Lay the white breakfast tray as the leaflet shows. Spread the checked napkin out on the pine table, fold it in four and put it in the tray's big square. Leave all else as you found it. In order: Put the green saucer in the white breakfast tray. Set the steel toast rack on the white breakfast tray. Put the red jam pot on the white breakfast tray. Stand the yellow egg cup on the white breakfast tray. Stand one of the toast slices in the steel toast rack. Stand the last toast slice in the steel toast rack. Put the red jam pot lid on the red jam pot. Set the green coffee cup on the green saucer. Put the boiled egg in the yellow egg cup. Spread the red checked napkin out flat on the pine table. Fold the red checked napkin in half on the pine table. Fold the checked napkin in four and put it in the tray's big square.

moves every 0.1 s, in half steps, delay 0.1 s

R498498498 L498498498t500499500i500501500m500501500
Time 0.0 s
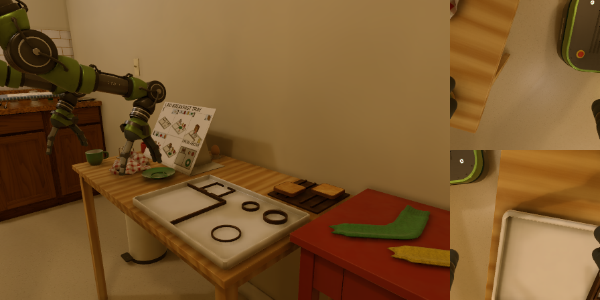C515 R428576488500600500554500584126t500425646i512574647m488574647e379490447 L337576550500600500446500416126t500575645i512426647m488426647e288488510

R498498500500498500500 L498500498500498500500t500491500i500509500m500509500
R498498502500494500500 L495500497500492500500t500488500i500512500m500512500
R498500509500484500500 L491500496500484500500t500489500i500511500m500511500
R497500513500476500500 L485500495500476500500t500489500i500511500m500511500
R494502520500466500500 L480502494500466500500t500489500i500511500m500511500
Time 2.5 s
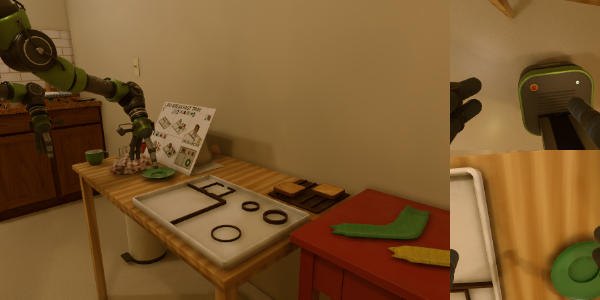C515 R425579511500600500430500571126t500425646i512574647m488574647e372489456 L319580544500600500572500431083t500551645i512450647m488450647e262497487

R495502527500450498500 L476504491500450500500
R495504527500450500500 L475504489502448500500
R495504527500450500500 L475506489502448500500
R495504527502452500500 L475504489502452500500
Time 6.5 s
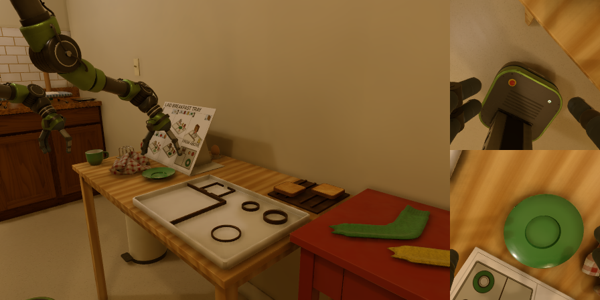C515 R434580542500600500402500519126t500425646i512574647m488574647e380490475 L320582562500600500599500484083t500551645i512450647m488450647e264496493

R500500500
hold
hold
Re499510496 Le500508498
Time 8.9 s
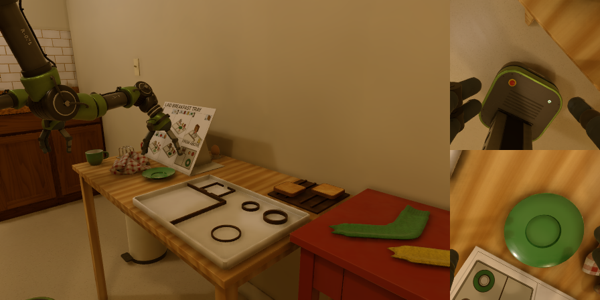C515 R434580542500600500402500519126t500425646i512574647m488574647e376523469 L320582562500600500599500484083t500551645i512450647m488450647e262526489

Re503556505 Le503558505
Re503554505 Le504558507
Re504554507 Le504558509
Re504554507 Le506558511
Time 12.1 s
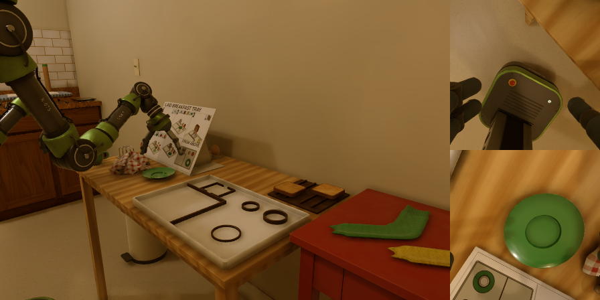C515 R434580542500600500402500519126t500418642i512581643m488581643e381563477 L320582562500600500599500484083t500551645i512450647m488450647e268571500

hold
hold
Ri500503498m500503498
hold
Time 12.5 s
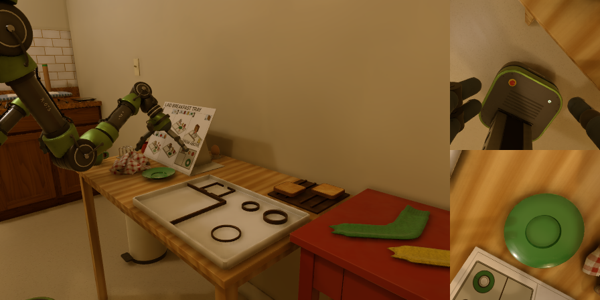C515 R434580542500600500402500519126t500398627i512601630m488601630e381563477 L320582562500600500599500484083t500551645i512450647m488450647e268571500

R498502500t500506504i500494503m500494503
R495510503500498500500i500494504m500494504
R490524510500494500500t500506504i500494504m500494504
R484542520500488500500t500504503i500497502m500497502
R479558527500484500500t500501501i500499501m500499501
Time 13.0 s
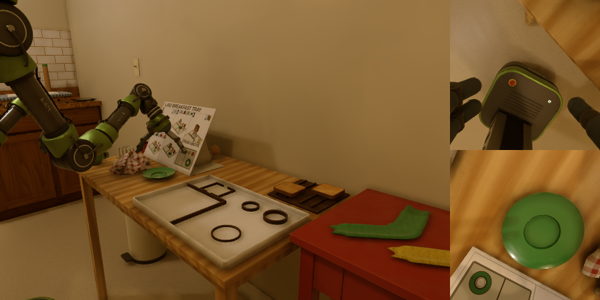C515 R434583543500600500402500517126t500404632i512595633m488595633e380563477 L320582562500600500599500484083t500551645i512450647m488450647e268571500

R476568531500482500500
R477568529502484500500
R480554524502486500500
R485538515
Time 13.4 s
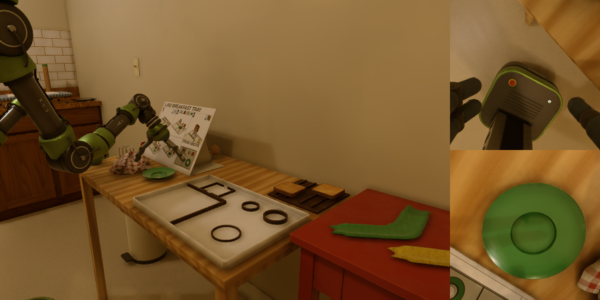C515 R430593548500600500400500508126t500405632i512595634m488595634e378564476 L320582562500600500599500484083t500551645i512450647m488450647e268571500

R491520508
hold
hold
hold
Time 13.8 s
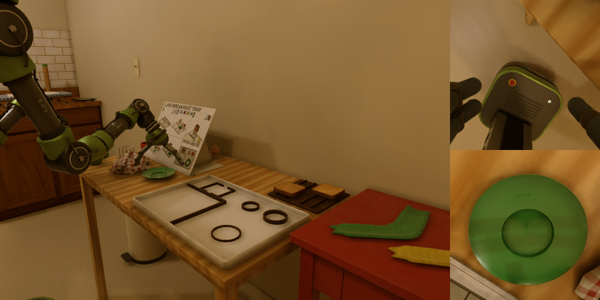C515 R429597550500600500400500505126t500405632i512595634m488595634e377565475 L320582562500600500599500484083t500551645i512450647m488450647e268571500

R500500498
Rt500501500i500499500m500499500
R498504498t500504502i500496501m500496501
R495510497t500504503i500496502m500496502
R493524495t500506504i500495503m500495503
R493534495500498498500i500496504m500496504
R495538495t500505503i500496503m500496503
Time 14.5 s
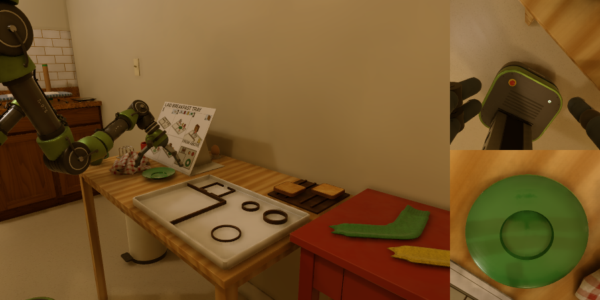C515 R429598550500600500400500505126t500409635i512590636m488590636e377565474 L320582562500600500599500484083t500551645i512450647m488450647e268571500

R495534497t500503503i500495504m500495504
R498524498500500500500i500494504m500494504
Rt500503502
Rt500506504i500494504m500494504
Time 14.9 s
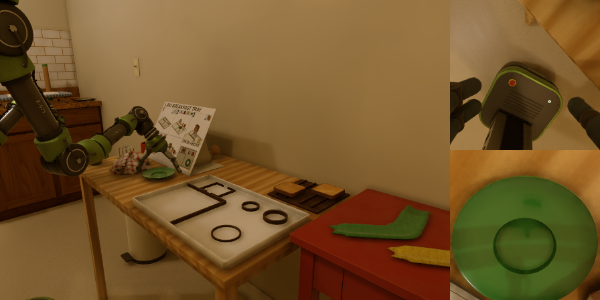C515 R428604549500600500400501505126t500413639i512585640m488585640e376566473 L320582562500600500599500484083t500551645i512450647m488450647e268571500

Ri500495503m500495503
R500500498t500504503i500494503m500494503
Rt500506503i500494503m500494503
Rt500506503
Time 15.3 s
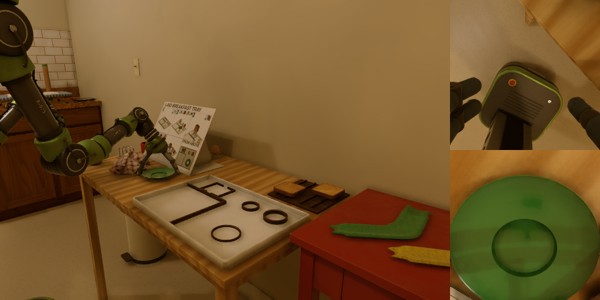C515 R428605549500600500400500505126t500419642i512579644m488579644e376566473 L320582562500600500599500484083t500551645i512450647m488450647e268571500

Rt500506503i500496502m500496502
Rt500499500i500496501m500496501
Rt500501500i500499500m500499500
Rt500505502i500498501m500498501
Rt500510504i500497502m500497502
R500494498t500510503i500494502m500495502
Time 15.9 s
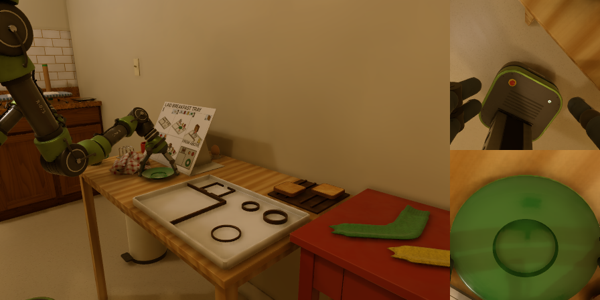C515 R428605549500600500400500505126t500423645i512575646m488575646e375566473 L320582562500600500599500484083t500551645i512450647m488450647e268571500

R500486498t500510503i500491503m500491503
R504474489t500509503
R512462479500502500500i500491503
R524452458500506500500m500493503
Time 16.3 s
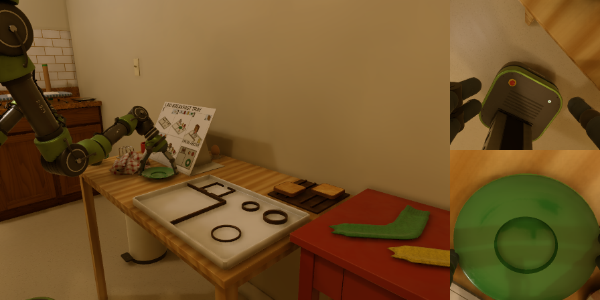C515 R428603549500600500400500505126t500426645i512573646m488573647e376566473 L320582562500600500599500484083t500551645i512450647m488450647e268571500

R538448437500508500500t500508503i500492502m500493502
R552448414500510500500t500505501
R563452397500512500500
R561462398500512500500t500495497i500503498m500504498
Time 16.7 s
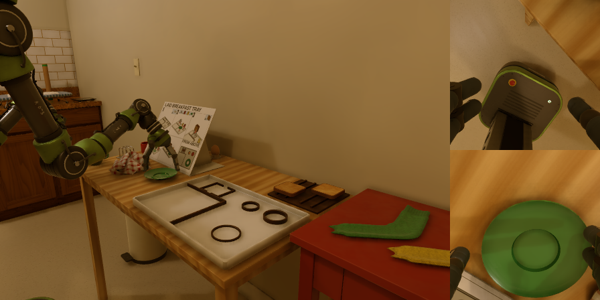C515 R434595539500600500400500509111t500436649i512564649m488564649e376566470 L320582562500600500599500484083t500551645i512450647m488450647e268571500

R542476426t500496497i500501498m500502498
R523488461t500498498m500501498
Rt500502499i500498499m500499499
Rt500503499i500497499m500498499
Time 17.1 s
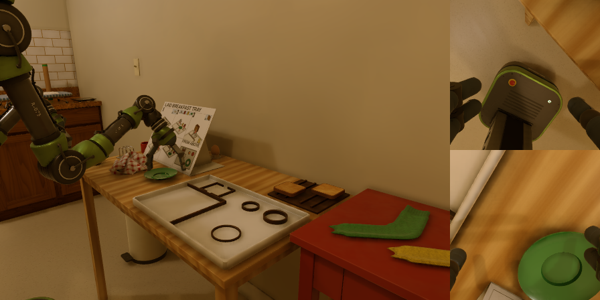C515 R441591527500600500401500513115t500433646i512565647m488566647e377568464 L320582562500600500599500484083t500551645i512450647m488450647e268571500

Rt500504499i500496499m500497499
Rt500504500i500496500m500496500
Rt500505500i500495500m500496500
Rt500506500i500495500m500495500
Rt500505500i500495500
Rt500505500i500495500m500495500
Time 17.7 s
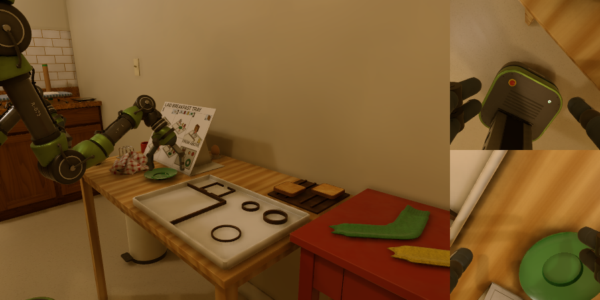C515 R441591527500600500401500514101t500441645i512557647m488560647e377568464 L320582562500600500599500484083t500551645i512450647m488450647e268571500

Rt500505500i500495500m500495500
Rt500505500i500495500m500495500
Rt500505500i500495500m500495500
Rt500505500i500495500m500495500
Rt500505500i500495500m500495500
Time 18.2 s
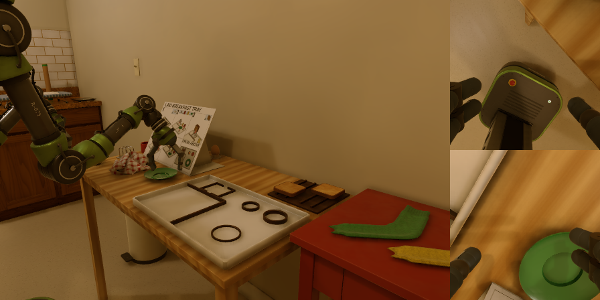C515 R441591527500600500401500514083t500450645i512549646m488551647e377568464 L320582562500600500599500484083t500551645i512450647m488450647e268571500

Rt500505500i500495500m500495500
Rt500505500i500495500m500495500
Rt500505500i500495500m500495500
Rt500505500i500495500m500495500
Rt500505500i500495500m500495500
Rt500505500i500495500m500495500
Rt500505500i500495500m500495500
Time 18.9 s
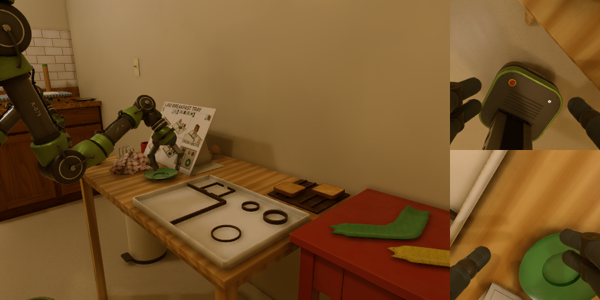C515 R441591527500600500401500514066t500458645i512540646m488543647e377568464 L320582562500600500599500484083t500551645i512450647m488450647e268571500

Rt500505500i500495500m500495500
Rt500505500i500495500m500495500
Rt500505500i500495500m500495500
Rt500505500i500495500m500495500
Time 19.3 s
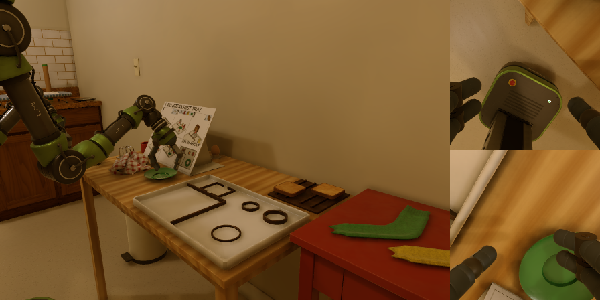C515 R441591527500600500401500514055t500464645i512535646m488537647e377568464 L320582562500600500599500484083t500551645i512450647m488450647e268571500

Rt500505500i500495500m500495500
Rt500505500i500495500m500495500
Rt500505500i500495500m500495500
Rt500505500i500495500m500495500
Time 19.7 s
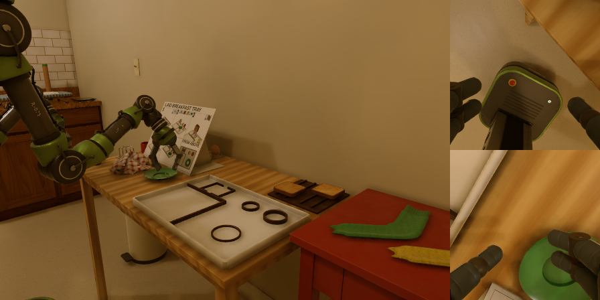C515 R441591527500600500401500514043t500470645i512529647m488532647e377568464 L320582562500600500599500484083t500551645i512450647m488450647e268571500

Rt500505500i500495500m500495500
Rt500505500i500495500m500495500
Rt500505500i500495500m500495500
Rt500505500i500495500m500495500
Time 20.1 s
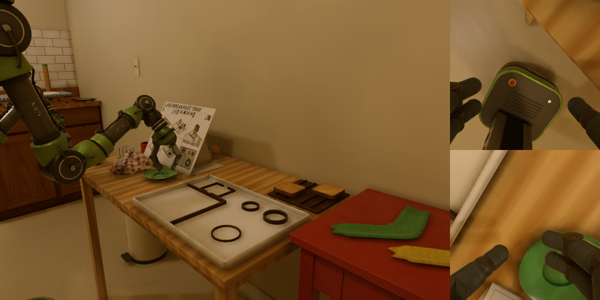C515 R441591527500600500401500514031t500476645i512523646m488526647e377568464 L320582562500600500599500484083t500551645i512450647m488450647e268571500

Rt500505500i500495500m500495500
Rt500505500i500495500m500495500
Rt500505500i500495500m500495500
Rt500505500i500495500m500495500
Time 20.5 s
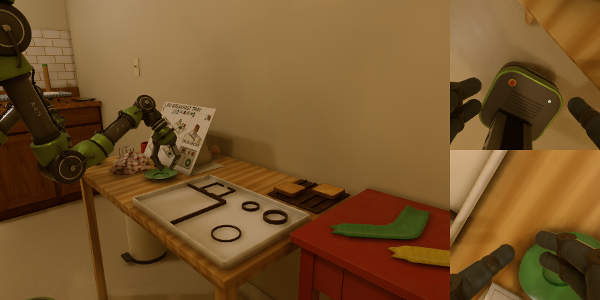C515 R441591527500600500401500514020t500482645i512518646m488520647e377568464 L320582562500600500599500484083t500551645i512450647m488450647e268571500

Rt500505500i500495500m500495500
Rt500505500i500495500m500495500
Rt500505500i500495500m500495500
Rt500505500i500495500m500495500
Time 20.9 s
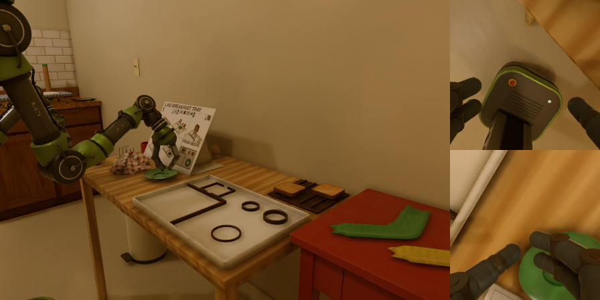C515 R441591527500600500401500514008t500488645i512512647m488514647e377568464 L320582562500600500599500484083t500551645i512450647m488450647e268571500

Rt500505500i500495500m500495500
R496500501t500492500i500507500m500504500
R492502510500498500500t500482500i500516500m500514500
R483506526500496500500t500477500i500524500m500521500
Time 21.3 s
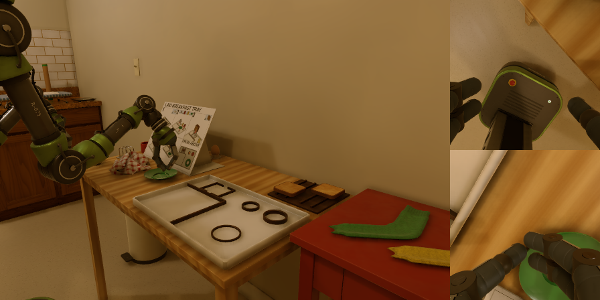C515 R441591527500600500401500514001t500492646i512508647m488510647e377568464 L320582562500600500599500484083t500551645i512450647m488450647e268571500

R471512549500494500500t500473500i500527500m500527500
R461516567500492500500t500472500i500528500m500528500
R453520579500490500500t500471500i500529500m500529500
R453520579500490500500t500475500i500526500m500526500
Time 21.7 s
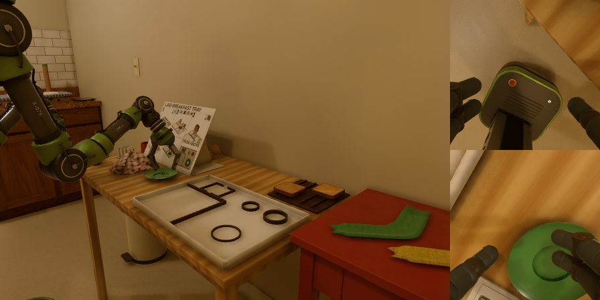C515 R438593534500600500401500511060t500461646i512538647m488538647e377567467 L320582562500600500599500484083t500551645i512450647m488450647e268571500

R460516565502490500500t500473499i500524500m500524500
R471512547t500473494i500524495m500525495
R483506526t500472487i500529487m500528487
R492502512t500479487i500524487m500524487
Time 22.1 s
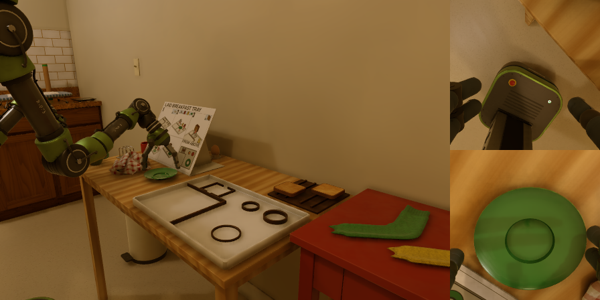C515 R431596545501600500400501506126t500426645i512570647m488571647e377566472 L320582562500600500599500484083t500551645i512450647m488450647e268571500

Rt500487491m500516490
hold
hold
R500506498t500502502i500499500m500499500
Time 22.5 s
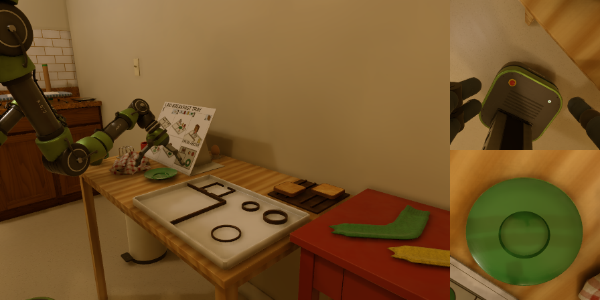C515 R430596547501600500400501505126t500406632i512593634m488594634e377565473 L320582562500600500599500484083t500551645i512450647m488450647e268571500

R500516498t500506504i500496502m500495503
R500532498498500502500t500505504i500496503
R500542498t500506504i500495503m500495503
R500542498t500504504i500495504m500495504
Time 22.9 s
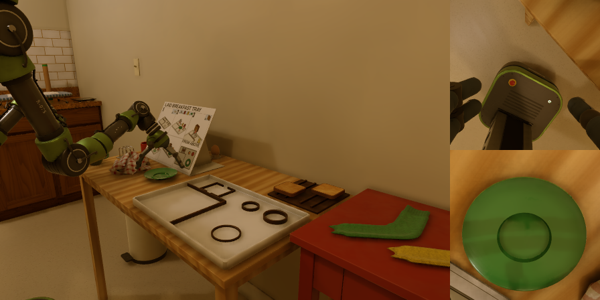C515 R431599547500600500400500505126t500410636i512590636m488590636e377565473 L320582562500600500599500484083t500551645i512450647m488450647e268571500

R500534498t500505503i500495503
R500522498t500505503i500496503m500496503
Rt500507504i500495503m500495503
Rt500504503i500496503m500495504
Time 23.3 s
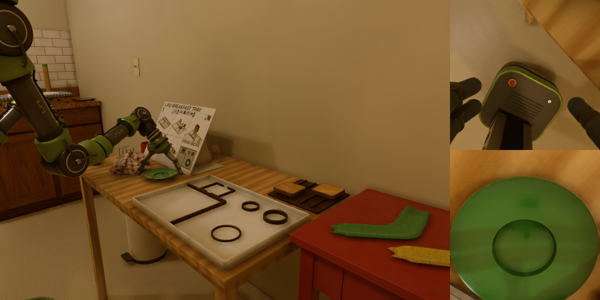C515 R431605547499600499400499505126t500416640i512585640m488585640e376566472 L320582562500600500599500484083t500551645i512450647m488450647e268571500

Rt500504502i500496503m500495503
Rt500504503i500496503m500495503
Rt500505503i500495503m500494504
Ri500494503m500495503
